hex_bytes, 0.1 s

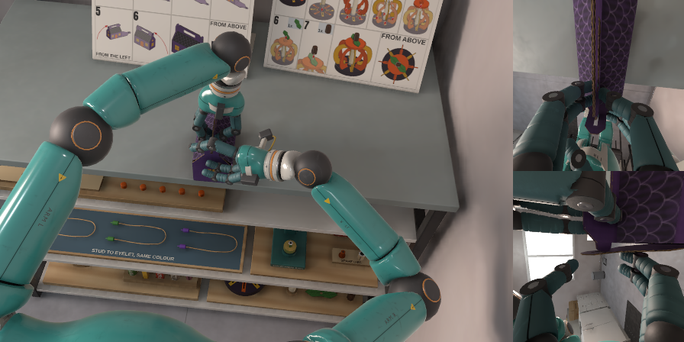R -68 846 679, -89 31 33, 35 94 6, 59, tips 0 -38 146, 12 38 147, -12 37 147. L -50 848 740, -14 99 1, 99 15 -9, 0, tips 0 7 144, 12 -8 145, -12 -8 145. Base. Camera 970, 4 79 61, 100 -5 0

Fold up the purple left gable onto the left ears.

8187FF806800800800893800800800800800800800800800800800800800800800FFF800800800800800800800800800800800800
